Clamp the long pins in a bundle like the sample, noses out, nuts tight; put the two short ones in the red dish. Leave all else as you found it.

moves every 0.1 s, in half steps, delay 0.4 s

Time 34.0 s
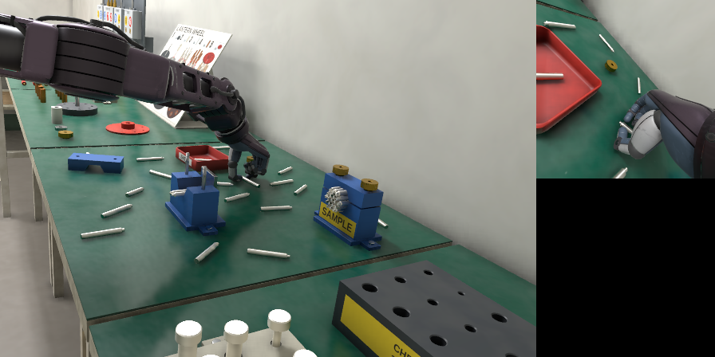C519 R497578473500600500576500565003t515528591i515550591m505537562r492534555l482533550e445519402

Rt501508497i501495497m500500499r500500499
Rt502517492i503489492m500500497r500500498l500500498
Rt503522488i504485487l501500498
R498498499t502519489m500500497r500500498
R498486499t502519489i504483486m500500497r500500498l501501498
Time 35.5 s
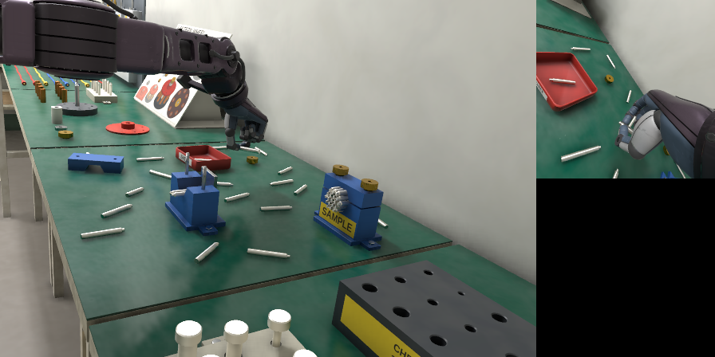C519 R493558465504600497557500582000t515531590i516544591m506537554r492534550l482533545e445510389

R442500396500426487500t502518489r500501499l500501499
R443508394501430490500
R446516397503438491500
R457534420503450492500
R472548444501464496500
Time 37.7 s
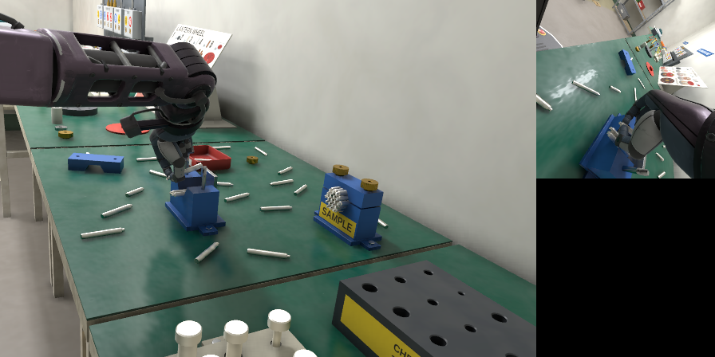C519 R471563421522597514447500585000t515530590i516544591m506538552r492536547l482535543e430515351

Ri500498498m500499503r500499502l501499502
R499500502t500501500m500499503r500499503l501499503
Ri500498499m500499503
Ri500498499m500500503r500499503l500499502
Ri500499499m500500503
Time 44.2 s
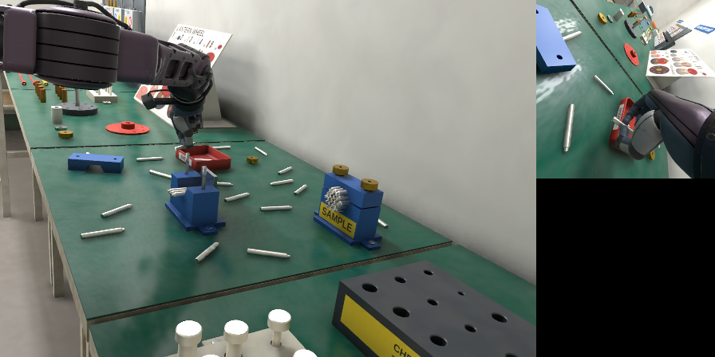C519 R468566481524597508467500594000t514530590i516544592m506537553r492535547l482535543e446514392

R503528505
R498514499t502514492i504485488
Rt501509495i502489492m500501499r499501499l500501499
Rt501507497i502491494
hold
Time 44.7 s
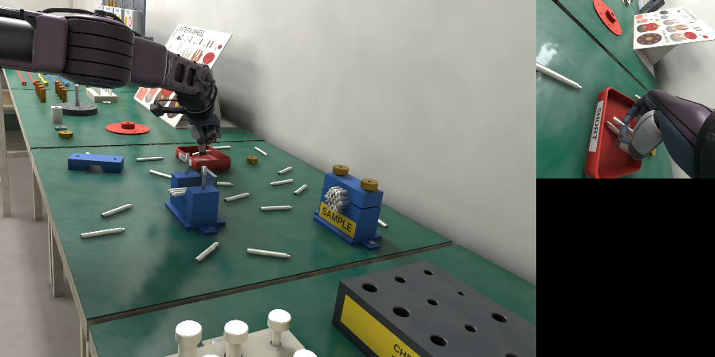C519 R474574495525597502490500600000t515530590i516544592m506537553r492536547l482535543e445516410

hold
hold
hold
hold
Rt500505498i501494496
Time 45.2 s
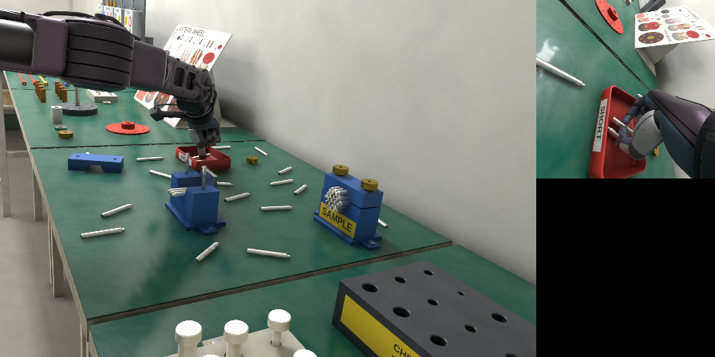C519 R474575495525597502490500600000t514530590i516544592m506538552r491537546l481536542e445517410

Rt500501500i500499500
Rt500498500i500502500
Rt500496500i499504500
Rt500492500i499510499m500499502r500499501l500499501
Rt500496500m500499505r501497503l500499502
Rr500499504l500499504
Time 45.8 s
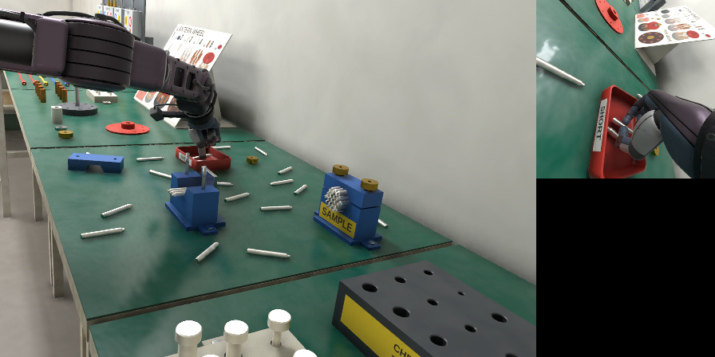C519 R474575494525597502490500600000t514529590i516545592m506538552r491537546l481536542e445517410

Rm500500505r500499506l501498505
R497494501m500500505l501499503
R497482501r500499504e499484496
R497462501m500499503l500500501e501476496
R498436499r500500502e501466492
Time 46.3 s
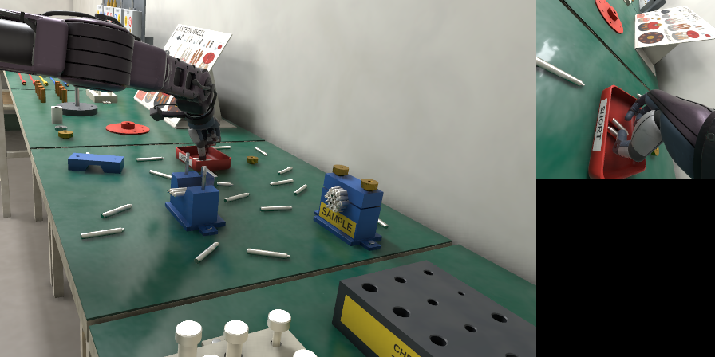C519 R474575494525597502490500600010t514524590i515555591m506537557r491535550l481535545e445517410

R498420499l500500501e501460492
R497416501l500500501e499458496
R496428501e499464497
R496448501
R497468501l501500501
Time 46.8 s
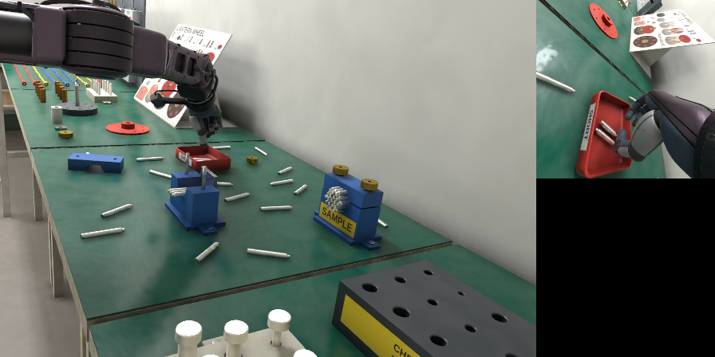C519 R474566494526597502490500600009t514524590i515555591m506536562r491534555l482533548e445513409

R497484501
hold
Rl500499501
hold
hold
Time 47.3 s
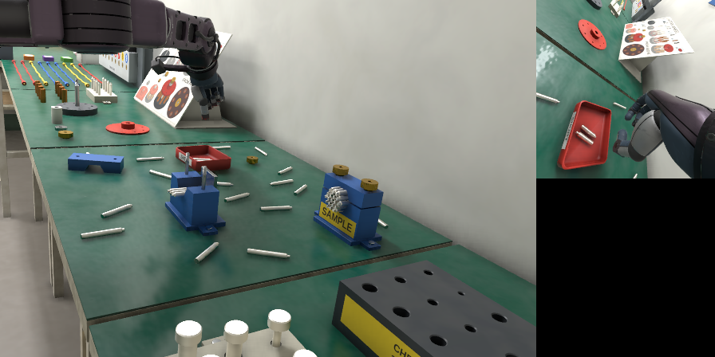C519 R474552495526597502490500600009t514524590i515555591m506536562r491534555l482533549e445505409

B505499508
B514497524
B525496541
R504506506500500500500 B533495554
B536495559
B534495557
B529496548
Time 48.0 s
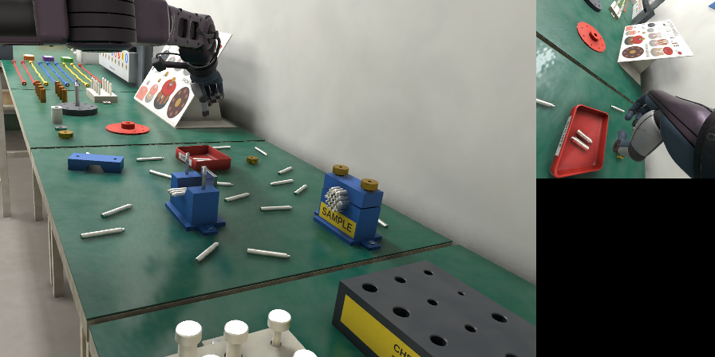C519 R473551499526597503487500599009t514524590i515555591m506536562r491534555l482533550e447505413

B519497533
B508499514
hold
hold
hold
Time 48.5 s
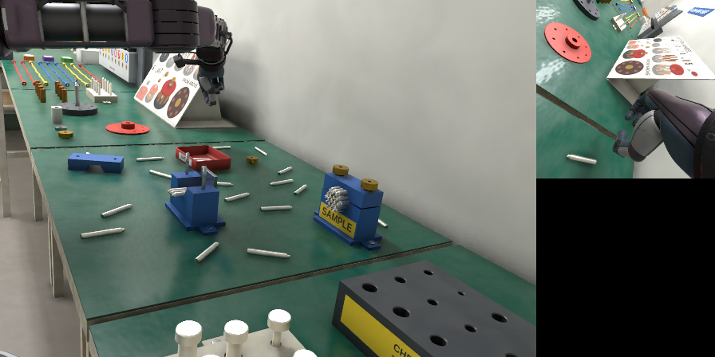C519 R471553537524597508468500595009t514524590i515555591m506536562r491534555l482533550e462505446

hold
hold
hold
hold
R504492493500506500500
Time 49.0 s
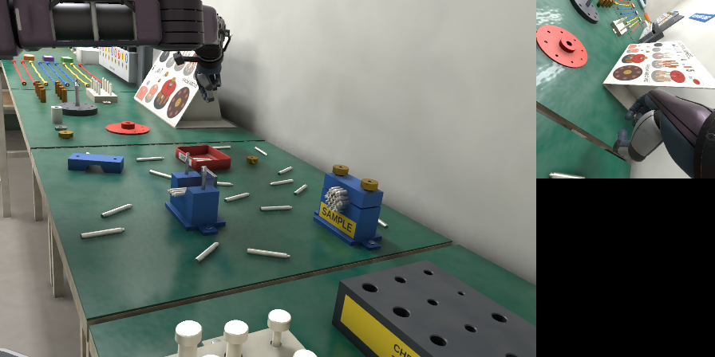C519 R469552540524597509465500594009t514524590i515555591m506536562r491534555l482533550e463505449

R514486484499514502500
R532484468499526504500
R544488456498540506500
R556492447499556508500
R561494443501568511500
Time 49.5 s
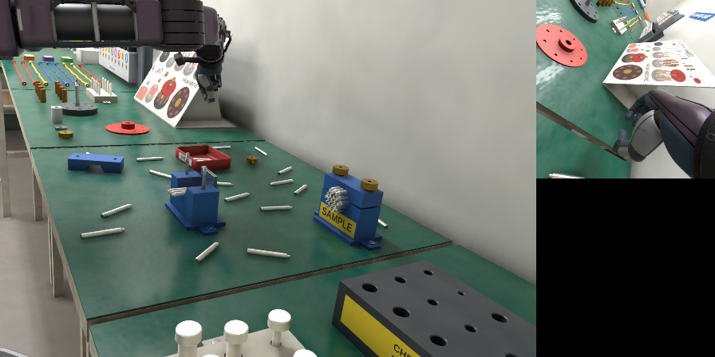C519 R470552540524597509466500594009t514524590i515555591m506536562r491534555l482533550e463505449

R562496441501574511500e507478460
R560498442503576511500e505480468
R556498445504578512500e503486472
R554500446504578512500e503492480
R554498446507578511500
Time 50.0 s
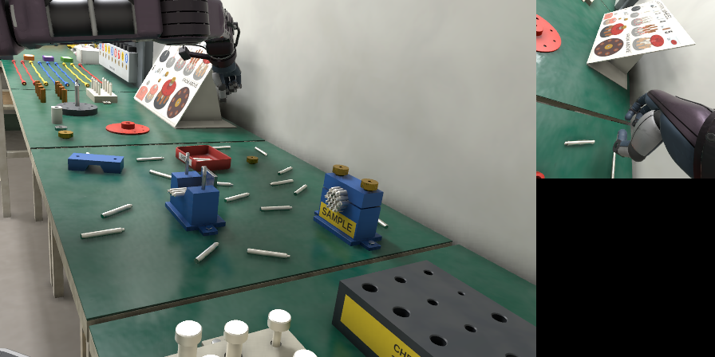C519 R482550529520598500504500600009t514524590i515555591m506536562r491534555l482533550e466501440

R554498446508580507500
R555498444510580508500
R554500446511578506500
R557506443511578504500e501500496
R555514443509576503500
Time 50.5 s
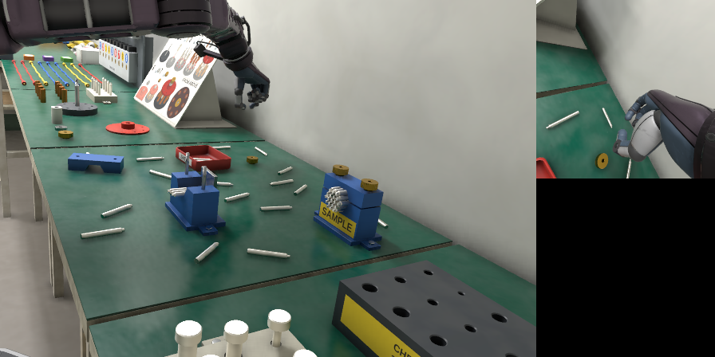C519 R496550515507600494565500576009t514524590i515555591m506536562r491534555l482533550e467498433

R552526446510572501500
R546542450511568499500
R536552462509556499500
R525552475507542498500
R515540488503526499500
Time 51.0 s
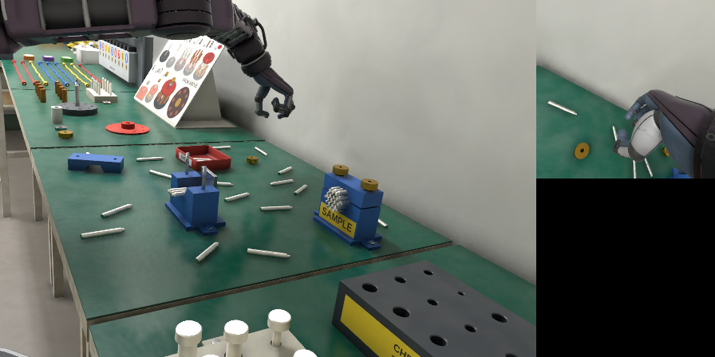C519 R511551501500600502598500518009t514524590i515555591m506536562r491534555l482533550e467498431

R506524496501512498500
R500512500501504498500
R498508499
R498504499500502500500
hold
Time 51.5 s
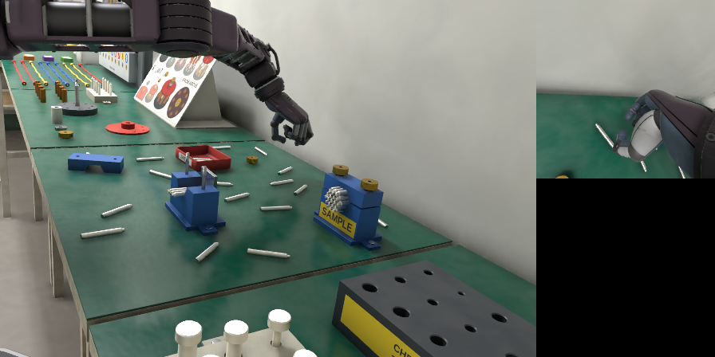C519 R520563493502600508597500475009t514524590i515555591m506536562r491534555l482532550e468505434

hold
hold
hold
R501516509
R505534516
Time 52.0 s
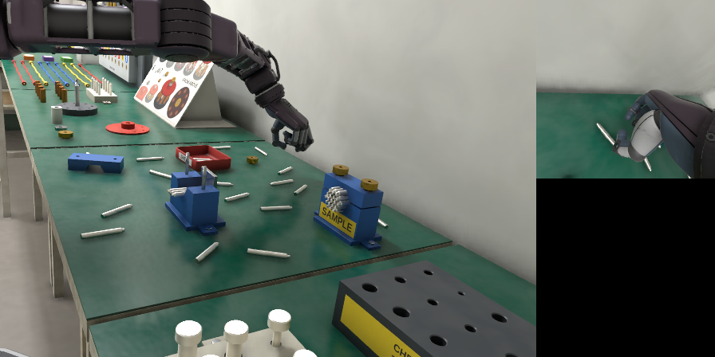C519 R520565493502600508596500472009t514524590i515555591m506536562r491534555l482532550e468506435

R505550523e492526535
R505552523e491526539
R502544518
R501532511
R499516504
hold
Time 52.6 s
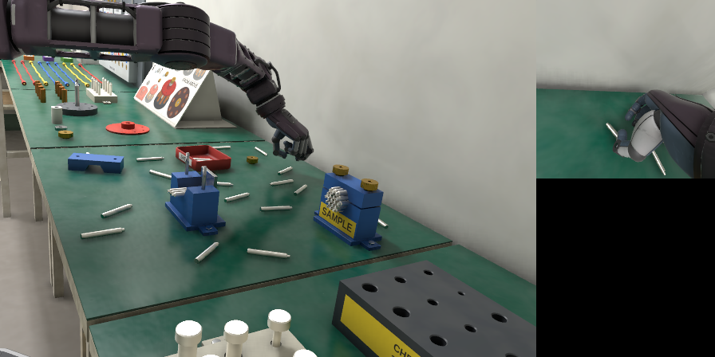C519 R521572496502600508596500472009t514524590i515555591m506536562r491534555l482532550e467510439

hold
Rt500504500i500496500
hold
Rt500504500i500496500
Ri500496500
Ri500496500
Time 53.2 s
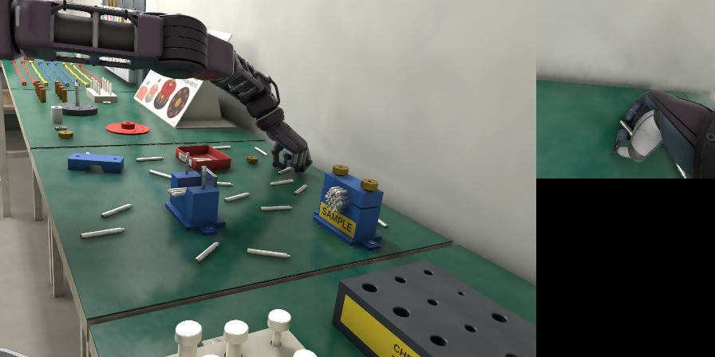C519 R522578498502600508596500472009t514524590i515555591m506536562r491534555l482532550e466514444

Rt500501500i500495500
Rt500497500i500495500
Ri500495500
Rt501504498i501497498
Rt502513494i502491493m500500498r500500498l501500498
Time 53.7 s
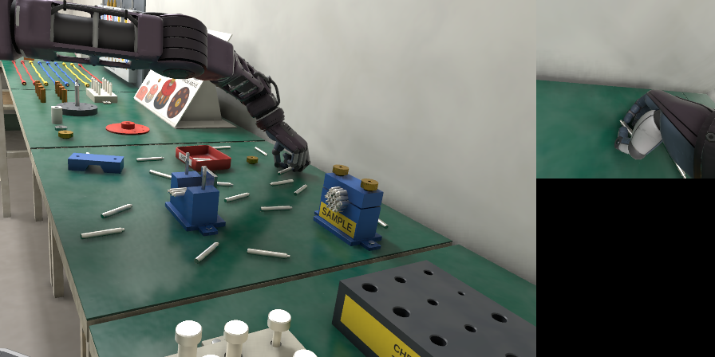C519 R522578498502600508596500472001t514528590i515549591m506536562r491534555l482532550e466514444

Rt503520489i504486488m500500497
Rt502519489i503485488r500500497
R498496499t502519489i503483487m500500497l501500498
R498484499m500500497r500500498
R496464499i504483487r500500498l501500498
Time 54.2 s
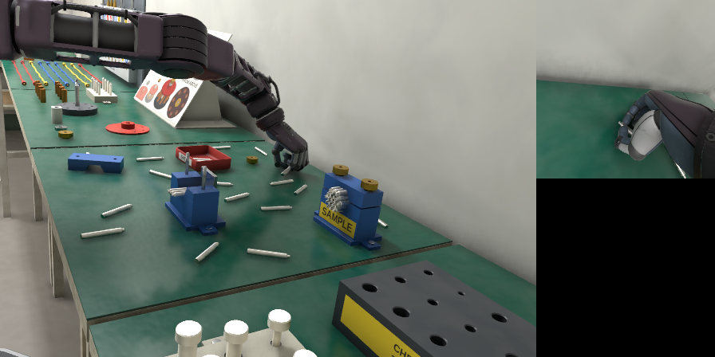C519 R522578498502600508596500472000t515529589i516544591m506536561r491534554l482533549e466514444

R494432498m500500497r500500498l500500498
R491404497
R484380492m500500498r500500498l500500498e501432471
R477370488e494412473
R465388480i504482486m500501498r500501498l500501498e491412465
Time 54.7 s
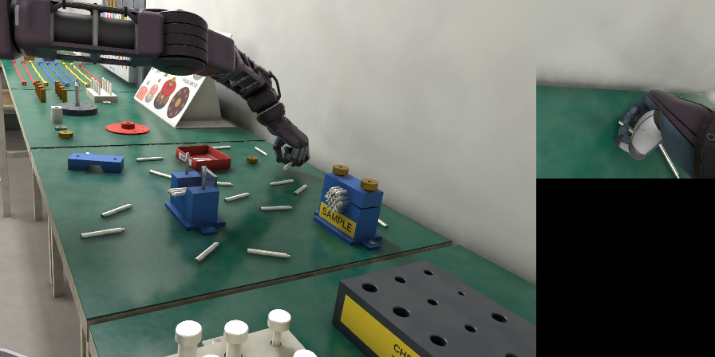C519 R522574498502600508596500472000t514531589i516545591m506536556r492534551l483533547e466512443

R456420475e491430459
R458458475e493452464
R467484480e496472473
R480498489r500501499l500501500
hold
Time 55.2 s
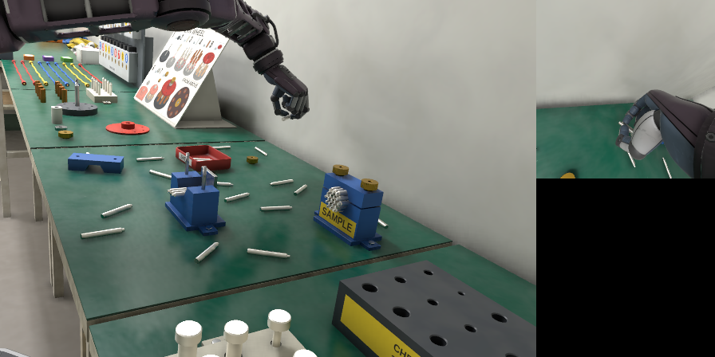C519 R517547495503600509596500472000t514531590i516545591m506537553r492534549l482533544e466495436

hold
hold
B500499497
B500497490
B500494479
B500491467
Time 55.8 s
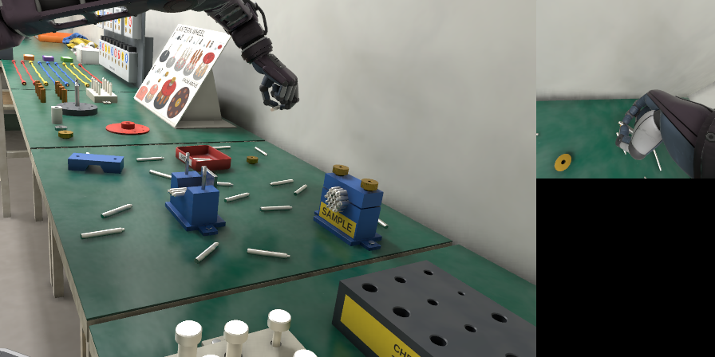C519 R511543491502600508596500472000t514531590i516545592m506537553r492535548l482534543e465488430

B500488456
B500485446
B500483438
B499481432
B499480427
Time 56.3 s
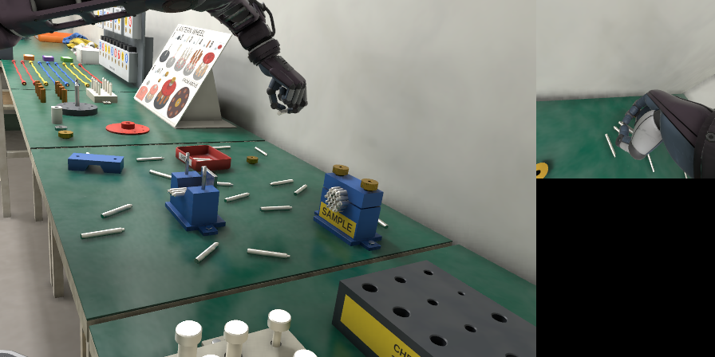C519 R516543480503600508594500466000t514531590i516545592m506537553r492535548l482534543e466488422

R496496501 B499479424
B500479422
B500478422
B499479425
B499480428
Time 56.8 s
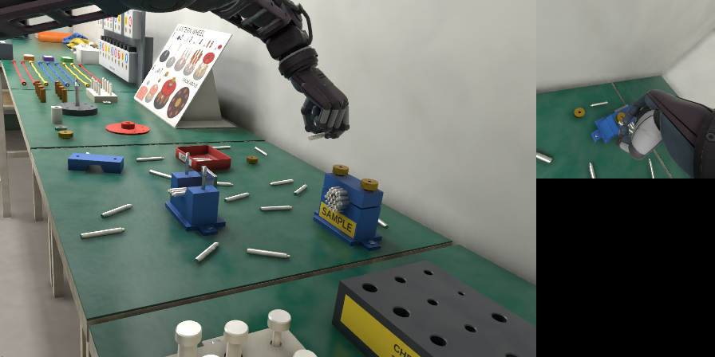C519 R530544433505600507584500445000t514531590i516545592m506537553r492535548l482534543e467488388

B499482433
B500483439
B500486448
B500489459
B500492470
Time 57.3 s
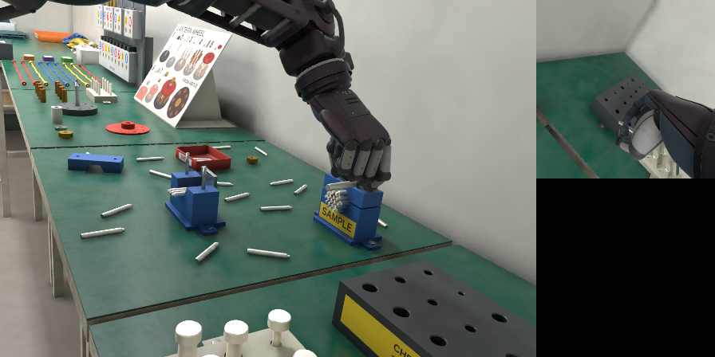C519 R530543373506600506565500424000t514531590i516545592m506537553r492535548l482534543e458488348

B500494480
B500497491
hold
hold
hold
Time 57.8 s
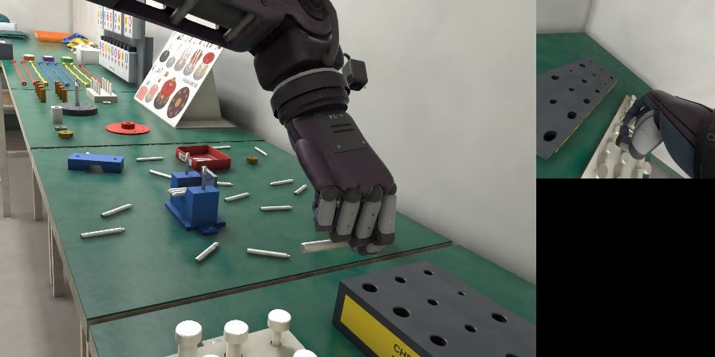C519 R522543337507600505550500413000t514531590i516545592m506537553r492535548l482534543e446488325

hold
hold
R491500514500494500500
R482500528499484502500
R470502545497468503500
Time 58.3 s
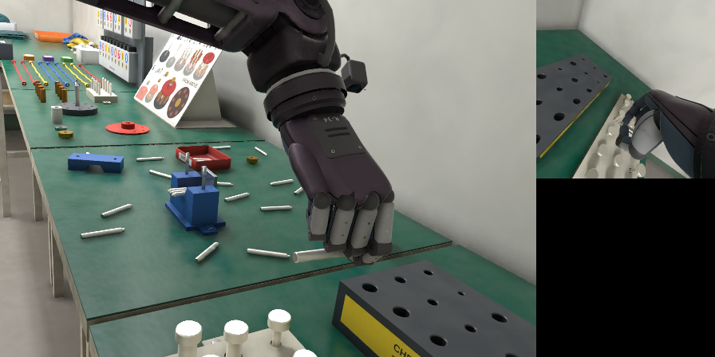C519 R521543334507600504548500412000t514531590i516545592m506537553r492535548l482534543e445488323

R461504559497454503500
R453506571496438505500
R451506576494428504500e474496472
R452508575492420506500e475496475
R452508573492418506500e478500478
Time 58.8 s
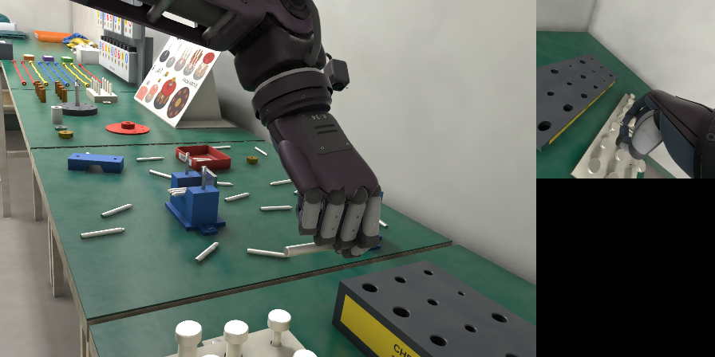C519 R518544338506600504558500418000t514531590i516545592m506537553r492535548l482534543e443488322

R456508569492418504500e480518472
R456506568493418502500e484526473
R457506564491416501500e486520478
R459506564492416499500e490510486
R460508563492416497500e492506491
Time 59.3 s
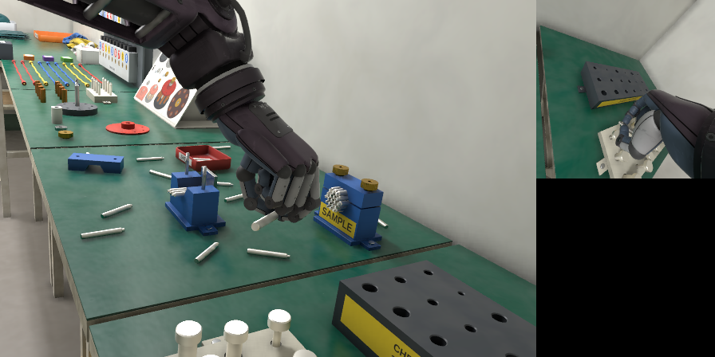C519 R506546356500600500594500467000t514531590i516545592m506537553r492535548l482534543e438487316

R459508560492418497500
R459508560493418496500
R458506562493418496500
R460506563496416494500
R458506562496416494500
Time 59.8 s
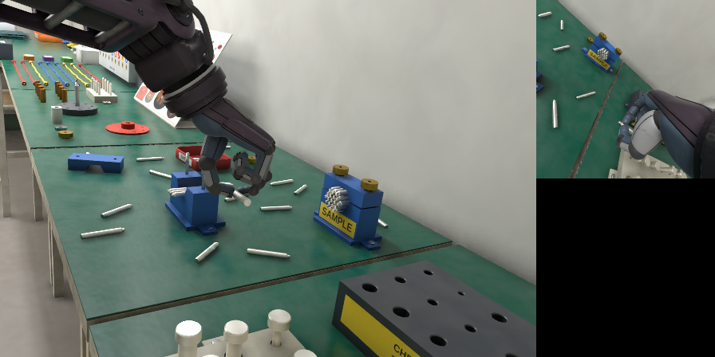C519 R496548372503600493593500537000t514531590i516545592m506537553r492535548l482534543e435490312

R458508562496418492500t503517490i504482485r500501499l500501499e521510518
R455508565499418491500e527512522
R454508569501418492500
R452510573501418492500
R454514575501422492500
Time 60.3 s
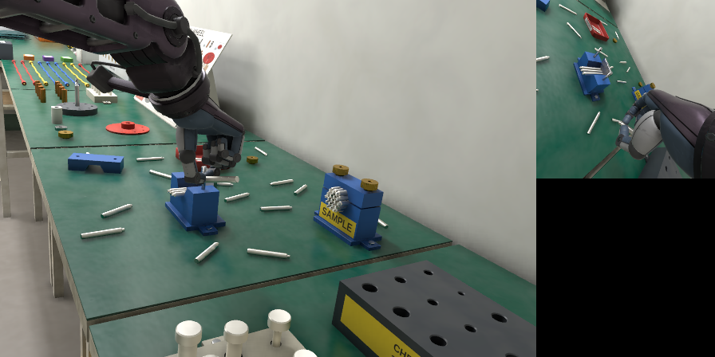C519 R486549387514599493545500589000t514531590i516545592m506537553r492535548l482534543e437492313

R456518576503428492500
R468528571502440494500e545530555
R484536560501456496500e539528553
R497532539501476498500e525520538
R504524520
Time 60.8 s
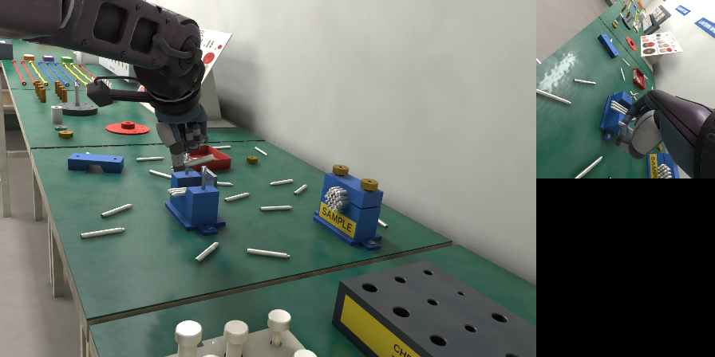C519 R475552404522597505477500597000t514531590i516544592m506537553r492536547l482535542e446497321

R504514508
R503508503
R501504503
hold
R499500502
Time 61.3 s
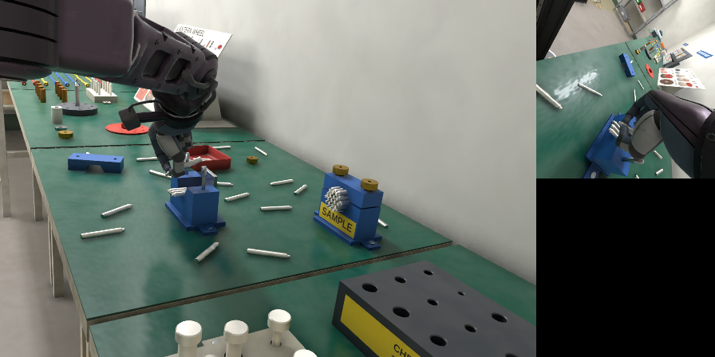C519 R471559417521597513447500585000t514531590i516544592m506537553r492536547l482535542e454503332

hold
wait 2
R503508505t503514493i503486489
R506518508t502509496i502490493
R508524509t502506498i502493495
R506520506501502498500t501504499i501495496
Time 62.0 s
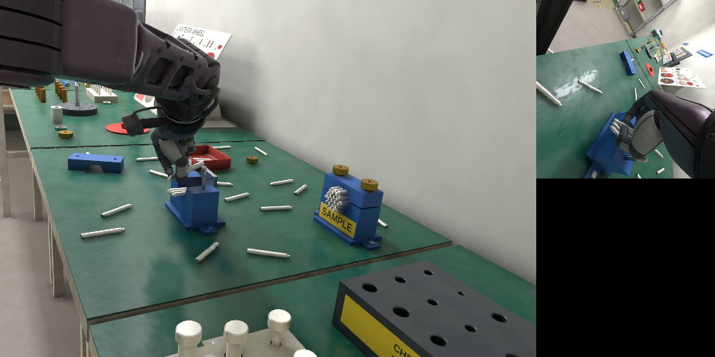C519 R472560417522597514447500585000t514531590i516544592m506537553r492536547l482535542e454504332

R505514504t501503499i499496497
R501506503t501502499i496498498m500500501l500500501
Rt501501499i499498498m500500502r500499501l501499502
R499500502i500499499m500500503r500499502
R499500502t500501499m500500503r500499503l501499502
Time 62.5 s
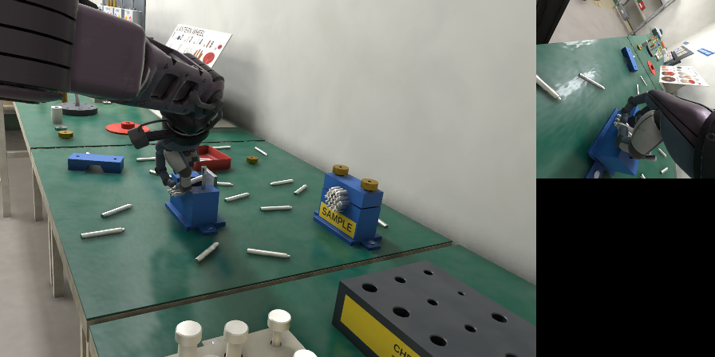C519 R474565418522597514448500585000t515530591i519544591m506537553r492536547l482535542e455507334

Rm500499503r500499503l500499502
Ri500499500m500499503r500499503l500499502
Rl500499502
Ri500499500m500500502r500500502
Rt499501500i500500499l500500502
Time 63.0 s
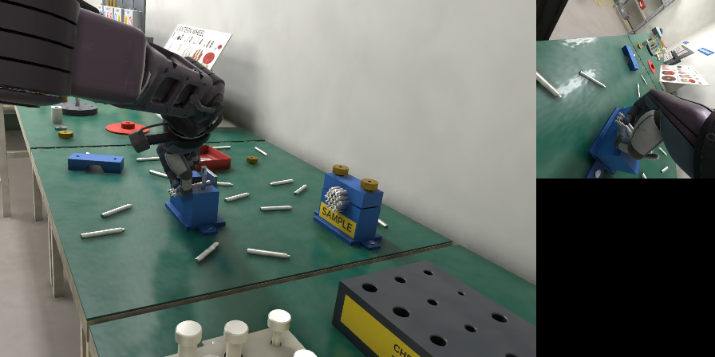C519 R474565418522596514448500585000t516529591i516545591m506537556r492535549l482534545e456507334

Rm499500502
Ri500499500m500500501l500500501
R499502502t501500500i500500501m500500499r500500499l500500499
Rt501497500i500502501
Rt500495500i499504500
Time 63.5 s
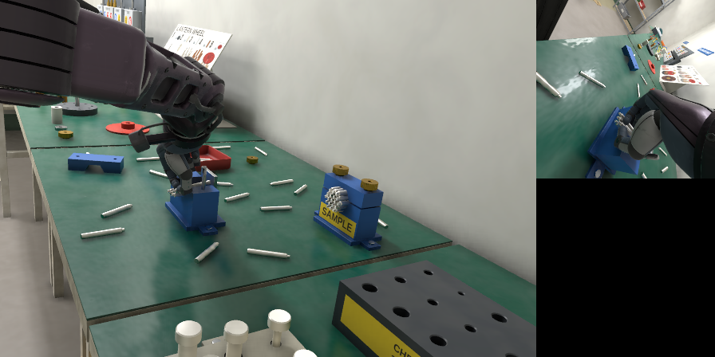C519 R474565418522596514448500585000t515529591i516546591m506536559r492534552l482533548e456507334

R496494501t499492500i499509500m500500501r500500501l500500501
R491478497t498493500m500500502r500500502
R490458492499508502500t499496500r500499502
R492438487499524502500t500502500m500500503r500500502l500500501e482452477
R498426482499544504500t500503500r500500502l501500502e474432472
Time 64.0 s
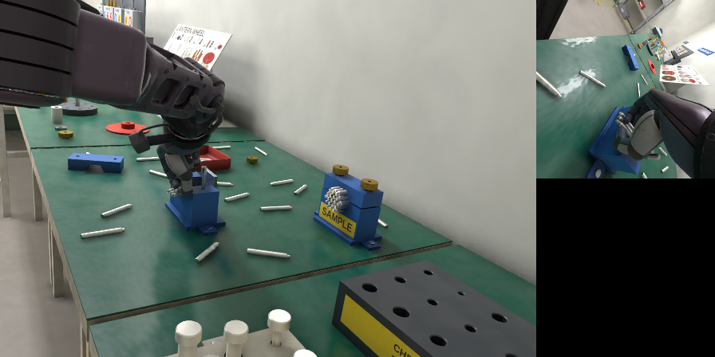C519 R474566418522596514448500585004t516526591i515548592m506536558r492534552l482533547e456508334

R505418479498562506500e466416476
R513422479497574508500e463412483
R519428481499578510500t500501500e463414492
R528438484501582511500
R541450486501582509500
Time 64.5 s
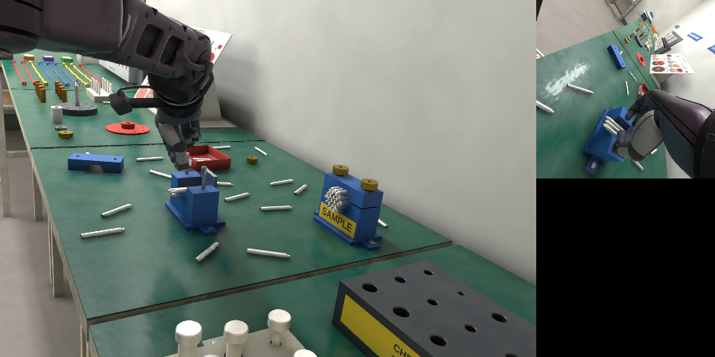C519 R473553415523597508467500594010t515523591i515555592m506536562r492534555l482533549e452499330

R551466487502582507500
R558482490504582508500e494454536
R542494480506582508500
R511500466506582506500e489478507
R488512454507582504500e493500489
